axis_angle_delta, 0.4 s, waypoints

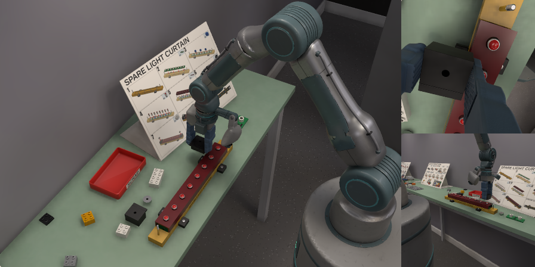R 530 -126 76, -1 -1 -100, -100 8 1, 47. Base. Camera 75 899 1276, 30 -64 -71, -91 -42 0

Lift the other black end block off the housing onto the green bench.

position: 4.0 5.8 -2.5; rotation: 0.61 -0.70 -0.37 0.5; gripper: 3.7
base: 0.0 0.0 0.0
